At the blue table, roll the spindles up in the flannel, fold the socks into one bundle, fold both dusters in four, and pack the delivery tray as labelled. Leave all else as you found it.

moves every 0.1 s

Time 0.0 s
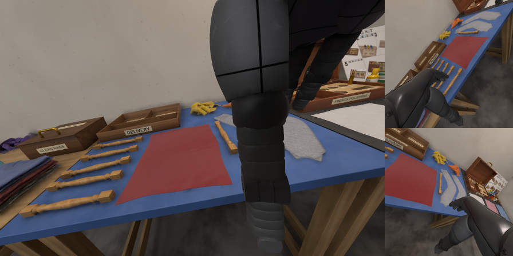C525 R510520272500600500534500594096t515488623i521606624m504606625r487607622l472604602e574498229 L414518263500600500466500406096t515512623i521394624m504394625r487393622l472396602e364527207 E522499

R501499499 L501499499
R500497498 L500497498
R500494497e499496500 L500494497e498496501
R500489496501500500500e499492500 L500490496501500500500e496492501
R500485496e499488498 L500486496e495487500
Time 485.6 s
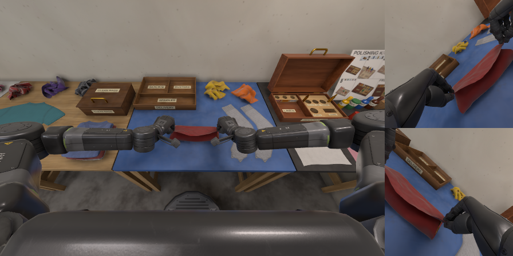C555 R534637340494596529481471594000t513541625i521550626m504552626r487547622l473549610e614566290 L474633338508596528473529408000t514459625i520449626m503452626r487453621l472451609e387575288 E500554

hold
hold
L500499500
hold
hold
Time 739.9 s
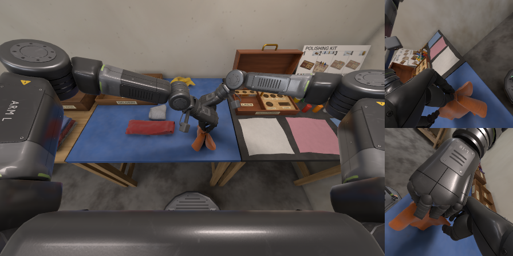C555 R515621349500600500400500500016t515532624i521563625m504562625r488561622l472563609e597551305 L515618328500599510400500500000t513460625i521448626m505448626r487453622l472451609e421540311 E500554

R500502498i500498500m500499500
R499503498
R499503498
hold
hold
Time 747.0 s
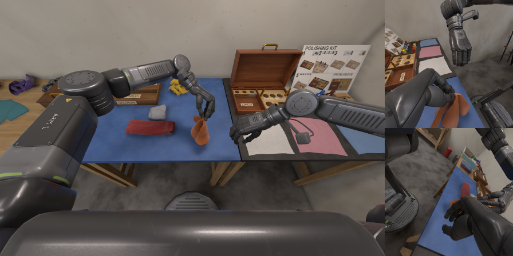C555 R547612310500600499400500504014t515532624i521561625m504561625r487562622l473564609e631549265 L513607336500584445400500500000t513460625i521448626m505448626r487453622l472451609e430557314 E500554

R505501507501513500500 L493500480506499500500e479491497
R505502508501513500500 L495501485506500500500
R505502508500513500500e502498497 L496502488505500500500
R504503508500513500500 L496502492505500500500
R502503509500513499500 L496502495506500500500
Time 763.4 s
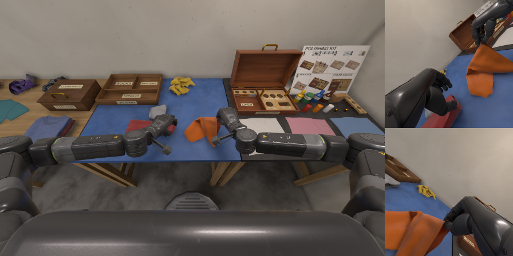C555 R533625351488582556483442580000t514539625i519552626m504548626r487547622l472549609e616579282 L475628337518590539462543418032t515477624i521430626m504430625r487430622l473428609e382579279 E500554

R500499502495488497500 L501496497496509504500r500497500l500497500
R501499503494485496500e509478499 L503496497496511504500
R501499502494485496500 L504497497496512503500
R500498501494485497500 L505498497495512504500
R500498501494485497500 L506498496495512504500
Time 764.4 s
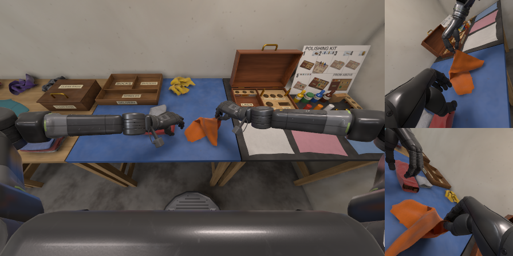C555 R532625353476593528436463568000t514540625i519552626m504549626r487547622l472549609e619556286 L482627333516598515427522436036t515478624i521428626m504428625r487427622l473425609e384561289 E500554

R499498502494486496500 L510498497496512504500
R499498502496485496500 L510499497497511503500
R500498502498485496500 L512499496498511503500
R499499501498486496500 L514500495498512503500
R499499501498485496500 L517501495499512503500
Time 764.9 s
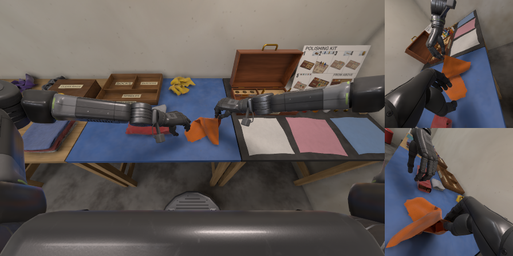C555 R532625354477596515418473550000t514540625i519552626m504549626r487547622l472549609e609538295 L488627331512599507413514453036t515478624i521428626m504428625r487427622l473425609e393549297 E500554

R499498502498485496500 L519501495499512503500
R498498502499485496500e481490512 L520502495499512503500
R498498501499486496500 L520502496499511503500
R499499501498486496500e486499509 L522503496499511503500e531486515
R498499501498485496500 L523503496499511503500e528496513
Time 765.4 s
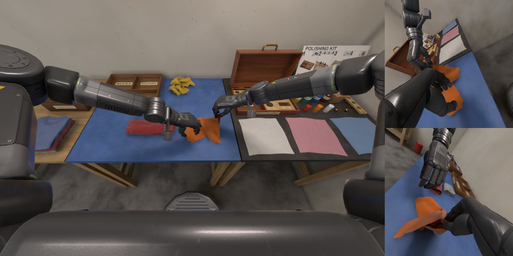C555 R531625355481598507406480526000t514540625i519552626m504549626r487547622l472549609e599532301 L499628329507600503404508472036t515478624i521428626m504428625r487427622l473425609e408539307 E500554

R498500501498485497500e488505509 L522503496499511503500e524505510
R498498501499485497500e489506508 L522503497499512502500
R499499500499487496500e490508508 L521504496499511502500
R499498500499492497500 L521503496500508502500
R499499499500497499500 L521503497500505501500
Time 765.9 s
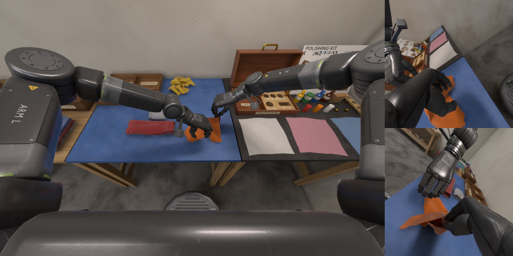C555 R531625355486599501401486504000t514540625i519552626m504549626r487547622l472549609e593534305 L509631328503600500401503490036t515478624i521428626m504428625r487427622l473425609e420544311 E500554

L521505497500503501500
L522505497500503501500
L522506497500503501500
L521507498500503501500
L521508498500503501500e518517503
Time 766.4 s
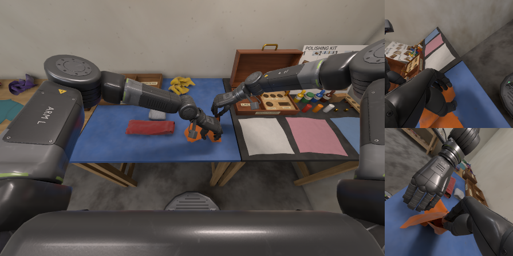C555 R531625355487599501401487503000t514540625i519552626m504549626r487547622l472549609e593535305 L522634327500600500400500497036t515478624i521428626m504428625r487427622l473425609e431550314 E500554

L520507499e517517502
L513504499501501500500
L504500499501501500500
hold
hold
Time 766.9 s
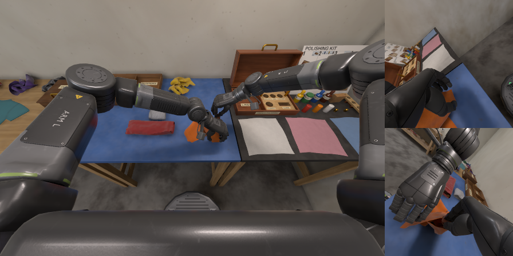C555 R531626355487599501401487503000t514540625i519552626m504549626r487547622l472549609e593535305 L528637327499600500400499500036t515478624i521428626m504428625r487427622l473425609e436554315 E500554

hold
hold
L505501502501498500500t500503500i500497500m500497500r500498500l500497500
L510504504503496500500e512503501
L511506505503495500500r500498500e512505501
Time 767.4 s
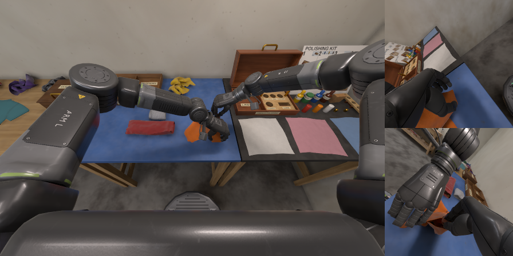C555 R531626355487599501401487503000t514540625i519552626m504549626r487547622l472549609e593535305 L530637328499600501400499498038t515480624i521426626m504426625r487426622l472423609e438554315 E500554

L510507504503495499500e509506500
L507507505504495499500e508507500
L505507505504496500500e505508499
L503510505502497500500e504513499
R499498499 L503510505501497500500e504514499
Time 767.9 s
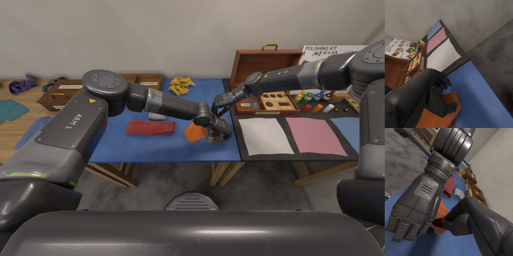C555 R531625355487599501401487503000t514540625i519552626m504549626r487547622l472549609e593535305 L534642332499600507401500489042t515481624i521425626m504425625r487424622l472422609e442559315 E500554

L501512504500497500500
L500511503
L500510502
L499510501
L499510500
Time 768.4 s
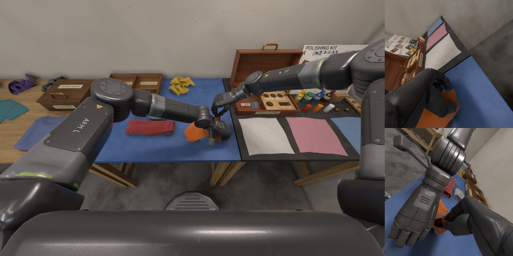C555 R531625355487599501401487503000t514540625i519552626m504549626r487547622l472549609e593534304 L535648334499600507401500486042t515481624i521425626m504425625r487424622l472422609e443564314 E500554

L498509499
hold
L498501499500499500500
L499499499
hold
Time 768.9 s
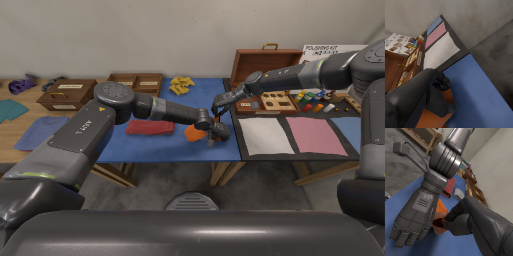C555 R531625355487599501401487503000t514540625i519552626m504549626r487547622l472549609e593534304 L535651334499600507401500485042t515481624i521425626m504425625r487424622l472422609e444566314 E500554

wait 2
L499499500t500497500i500503500m500503500r500503500l500502500
L499500501t500495500i500506500m500505500r500505500l500504500
Lm500505500r500505500l500504500
L499500500t500496500i500506500m500505500r500505500l500505500
L499500500t500497500i500506500m500505500r500505500l500504500
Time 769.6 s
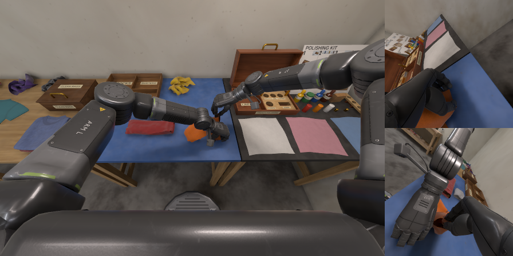C555 R531625355487599501401487503000t514540625i519552626m504549626r487547622l472549609e593534304 L535651334499600507401500485031t515476624i521431626m504430625r487430622l472426609e444566314 E500554

Lt500497500i500506500m500505500r500505500l500505500
Lt500497500i500506500m500505500r500505500l500505500
Lt500496500i500506500m500505500r500505500l500505500
Lt500496500i500506500m500505500r500505500l500505500
Lt500496500i500506500m500505500r500506500l500505500
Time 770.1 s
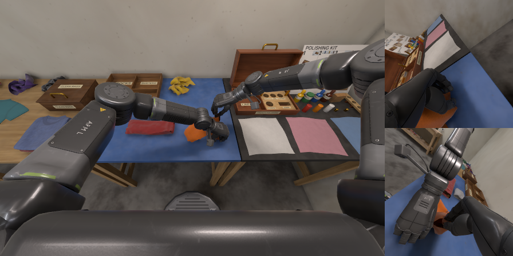C555 R531625355487599501401487503000t514540625i519552626m504549626r487547622l472549609e593534304 L535652335499600507401500485018t515472624i521440626m504438625r487438622l472434609e444566314 E500554

Lt500496500i500506500m500505500r500506500l500506500
Lt500496500i500506500m500505500r500506500l500506500
Lt500496500i500507499m500505500r500506500l500506500
Lt500496500i500507499m500506500r500506500l500506500
Lt500496500i500506499m500506500r500506500l501506500
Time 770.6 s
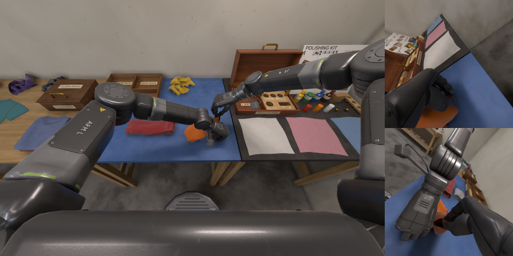C555 R531625355487599501401487503000t514540625i519552626m504549626r487547622l472549609e593534304 L535652335499600507401500485003t515466624i521450625m504446626r487447622l472443609e444566314 E500554

Lt500495500m500506500r500506500l501506500
Lt500495500m500506499l500506500
Lt500494500
Lt500493500
Lt500492500
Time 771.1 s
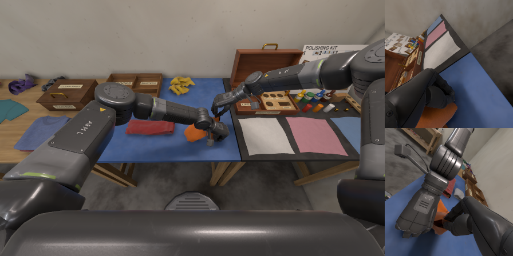C555 R531625355487599501401487503000t514540625i519552626m504549626r487547622l472549609e593534304 L535652335499600507401500485000t515463626i521453625m504451626r487453622l472451610e444566314 E500554

Lt500490499
Lt501491498i500503499
Lt501483494i499507497m501506497
L499498499t502476491i499511495m501508496
R498498500 L498494498500501499500t502473490i498513495m501509496
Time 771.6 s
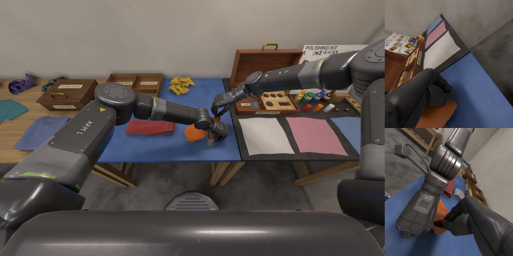C555 R531625355487599501401487503000t514540625i519552626m504549626r487547622l472549609e593534304 L535652335499600507401500485000t515460626i522452625m504450626r487453622l472451610e444566314 E500554

R498498501500500499500e500503501 L498489497
R498497502e501505501 L498486496500502500500
R499497502500500498500e499502501 L498484495499502500500
R499497502e497501502 L498483495
R498495502500499498500e497501502 L497482495499502500500
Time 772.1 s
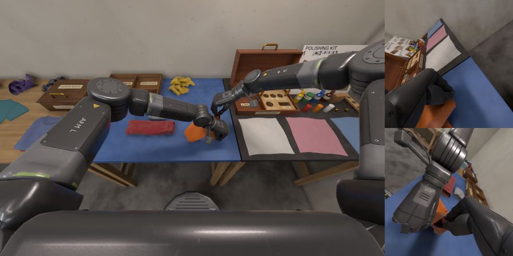C555 R531624357489599500401489503000t514540625i519552626m504549626r487547622l472549609e593535305 L534645333500600506401500488000t515458626i522452625m503451627r487453622l472451610e441562315 E500554

R498494502e498502502 L496481494499502500500
R498493503500499498500e499502501 L496479495499502500500
R498492503500499498500 L496477494498502499500
R498490503500499498500 L495476494498503500500
R498488503500499498500e497497501 L494475493498503500500
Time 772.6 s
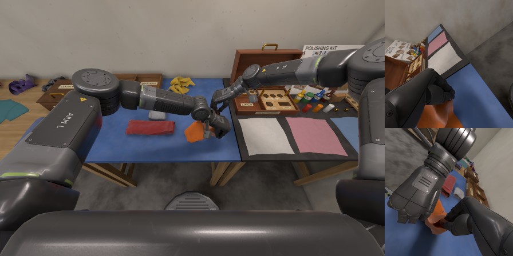C555 R530621358492600500400492501000t514540625i519552626m504549626r487547622l472549609e592535305 L532634331500600503400500492000t515458626i522452625m503451627r487453622l472451610e437556315 E500554

R497487503500499498500e498497500 L494473493498502500500
R498486503500499498500e499500501 L494472493498502500500
R497486503500498499500 L495473493499502500500
R499491501500499499500 L496482495499501500500
hold
